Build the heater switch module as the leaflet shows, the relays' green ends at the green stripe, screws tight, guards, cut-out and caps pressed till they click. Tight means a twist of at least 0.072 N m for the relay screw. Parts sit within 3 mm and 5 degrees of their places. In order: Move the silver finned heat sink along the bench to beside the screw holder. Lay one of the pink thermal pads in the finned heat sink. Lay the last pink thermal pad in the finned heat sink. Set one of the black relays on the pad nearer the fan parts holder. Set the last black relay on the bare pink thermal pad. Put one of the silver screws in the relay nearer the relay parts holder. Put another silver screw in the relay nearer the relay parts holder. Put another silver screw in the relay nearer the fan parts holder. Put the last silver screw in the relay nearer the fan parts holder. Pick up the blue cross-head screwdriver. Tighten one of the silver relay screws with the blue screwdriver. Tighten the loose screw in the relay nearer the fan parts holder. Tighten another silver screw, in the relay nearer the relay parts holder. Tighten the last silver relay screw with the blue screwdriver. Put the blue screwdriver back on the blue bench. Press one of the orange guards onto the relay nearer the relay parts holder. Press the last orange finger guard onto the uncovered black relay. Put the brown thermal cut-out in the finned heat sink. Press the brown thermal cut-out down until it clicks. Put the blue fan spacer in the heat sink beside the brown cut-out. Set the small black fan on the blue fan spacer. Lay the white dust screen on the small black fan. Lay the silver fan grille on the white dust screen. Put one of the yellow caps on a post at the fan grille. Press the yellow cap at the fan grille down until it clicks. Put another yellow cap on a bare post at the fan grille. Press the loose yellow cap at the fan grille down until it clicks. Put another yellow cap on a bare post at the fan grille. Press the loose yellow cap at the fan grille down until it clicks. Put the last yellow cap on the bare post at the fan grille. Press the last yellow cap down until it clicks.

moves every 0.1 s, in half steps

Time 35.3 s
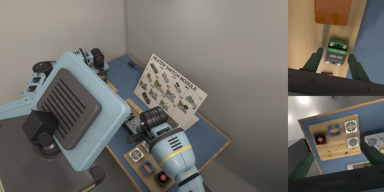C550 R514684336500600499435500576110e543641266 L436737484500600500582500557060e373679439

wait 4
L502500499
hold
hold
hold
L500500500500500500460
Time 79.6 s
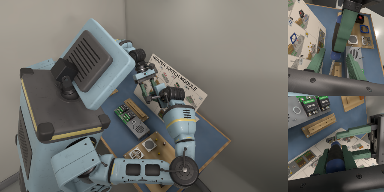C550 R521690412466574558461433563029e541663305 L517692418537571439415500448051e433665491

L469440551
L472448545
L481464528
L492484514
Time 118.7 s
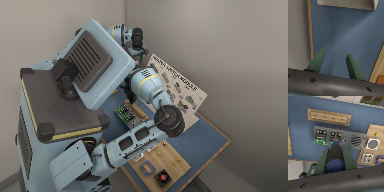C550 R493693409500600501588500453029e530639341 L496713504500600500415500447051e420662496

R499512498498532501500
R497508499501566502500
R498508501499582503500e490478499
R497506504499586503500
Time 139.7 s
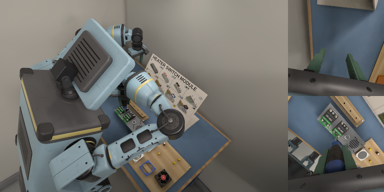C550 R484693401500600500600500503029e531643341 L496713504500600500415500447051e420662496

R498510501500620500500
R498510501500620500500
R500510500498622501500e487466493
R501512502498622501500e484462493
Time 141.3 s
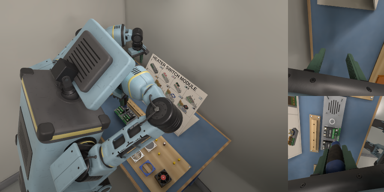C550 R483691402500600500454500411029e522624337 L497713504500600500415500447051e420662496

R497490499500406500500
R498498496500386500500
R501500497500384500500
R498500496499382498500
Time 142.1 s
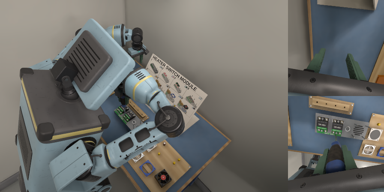C550 R483690401500600500593500464029e530640340 L496713504500600500415500447051e420661496

R504500498502380499500e508530507
R504500498499382498500
R504500498499382498500
R503500501500382500500
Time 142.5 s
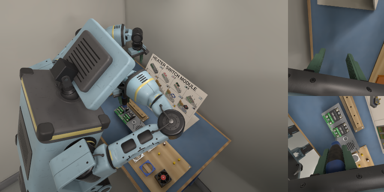C550 R484690400500600500587500550029e532647342 L496713504500600500415500447051e420661496

R503500501500382500500
R504500503501382497500
R504500503501382497500
R502500504499380498500e502522508
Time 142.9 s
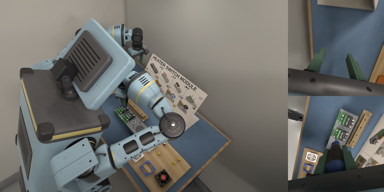C550 R485690401500600501526499597029e533655344 L496713504500600500415500447051e420661496

R502500504499382498500
R500502504500382500500
R500504504500380500500
R498506505499380498500
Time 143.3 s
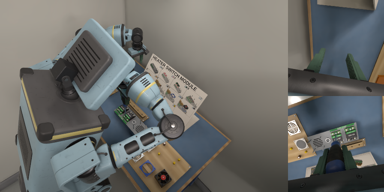C550 R485690402499600500441499581029e533660347 L496713504500600500415500447051e420661496

R497508504501390497500
R498514501501432497500e499508503
R500516500500482500500e503484489
R501510497500544500500e505458479
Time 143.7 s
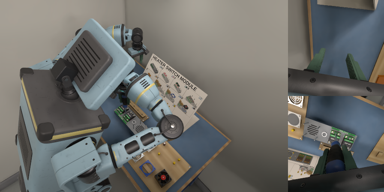C550 R485693402500600500405500530029e533662347 L496713504500600500415500447051e420661496

R501504497501594502500e503458480
R502502495499616503500
R502500495499618503500e498468488
R500500496498620501500
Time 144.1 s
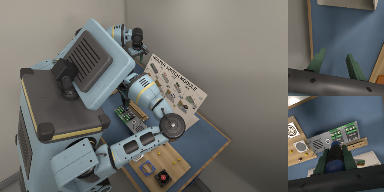C550 R485693401500600501455499589029e533654343 L496713504500600500415500447051e420661496

R497500495499618503500
R497500495499620503500
R495500496499618503500e493468492
R494500497499618503500
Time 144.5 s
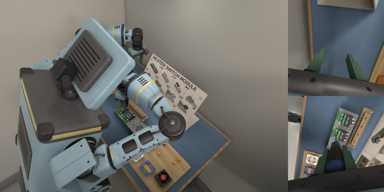C550 R485693401501600501541499591029e533648341 L497713504500600500415500447051e420661496

R495500498499620503500
R495500498500618504500e492470490
R494502501500618504500
R494502501500620504500
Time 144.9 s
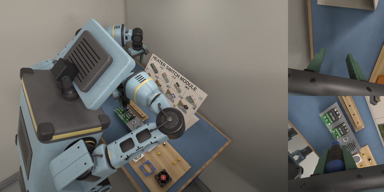C550 R484693400501600500597499525029e530641340 L496713504500600500415500447051e420662496

R495502503500620504500e487466493
R496502505500618504500
R496502505501618502500
R496502505501618502500e481462494
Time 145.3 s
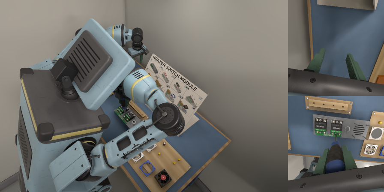C550 R483693401501600500580499439029e527633339 L496713504500600500415500447051e420661496

R498502505501618502500
R500502504501620502500
R503502505503618501500
R503502505503618501500e473458492
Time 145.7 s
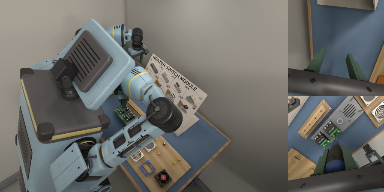C550 R483693402500600500503500400029e523625338 L496713504500600500415500447051e420661496

R505502504500610500500
R504502503500570500500
hold
R502502499501504497500
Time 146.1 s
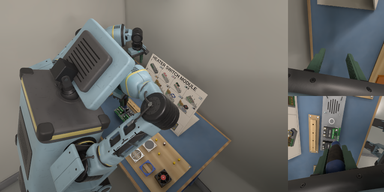C550 R483693402499600500452499412029e519619337 L496713504500600500415500447051e420661496

hold
R503502501
R503500501
R500490500
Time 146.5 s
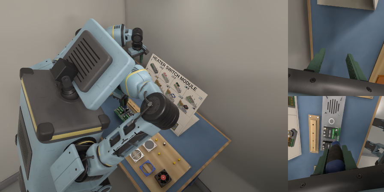C550 R483693402499600500451500413029e518619337 L496713504500600500415500447051e420661496

R499480498501490497500
R498482496500448500500
R496492497500404500500
R498500496500386500500
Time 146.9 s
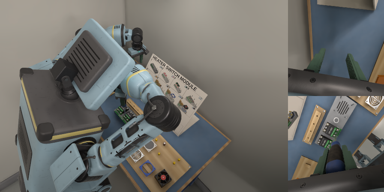C550 R483690402500600500487500401029e521622337 L496713504500600500415500447051e420661496

R500500496500382500500
R500500496499382498500e523538505
R501500497501382497500
R503500496500382500500
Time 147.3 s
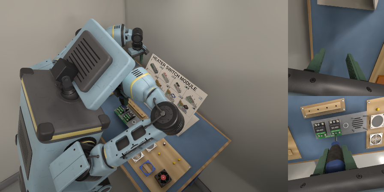C550 R483691401500600500576500435029e526631338 L496713504500600500415500447051e420661496

R504500495500382500500e518536504
R504500498500382500500
R504498500499380498500
R504500500501382497500
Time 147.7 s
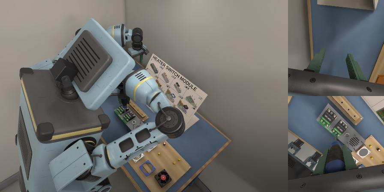C550 R484690400500600500598500519029e530639339 L496713504500600500415500447051e420661496

R503500501502382499500
R504500503500382500500e508530507
R505500504499382498500
R502500504499382498500
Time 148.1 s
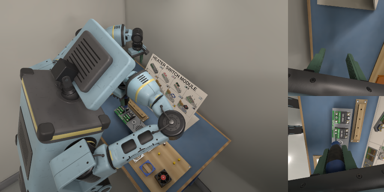C550 R485691401500600500547500588029e532647341 L496713504500600500415500447051e420662496

R502498504499380498500
R502500504500382500500
R500500504500380500500e501524511
R498502505501382497500
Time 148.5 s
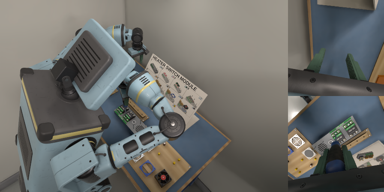C550 R485691402500600500460500592029e533654344 L496713504500600500415500447051e420662496

R497504506501382497500
R496508505499382498500
R497508504499388498500
R498512501500430500500e501512502
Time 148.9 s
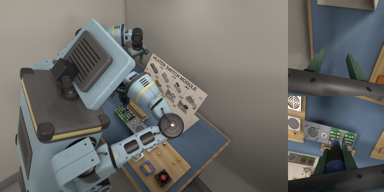C550 R484692403500600500406500533029e533660347 L496713504500600500415500447051e420662496

R499516498500484500500e504496491
R501512497500546500500e503486489
R504512498498594501500e504482486
R505512497499616503500
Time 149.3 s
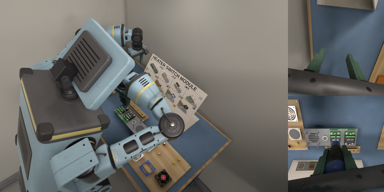C550 R485693402500600500427499569029e533657345 L496713504500600500415500447051e420661496

R504512495499622503500
R502512495498620501500
R502512495498620501500e499474489
R501512493498622501500e496470489
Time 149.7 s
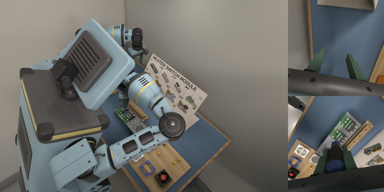C550 R485693401499600501508499600029e533652343 L496713504500600500415500447051e420662496

R499512494498622501500e495472491
R499512494498620501500e494476494
R497512495496622502500e493470492
R498512496496622502500
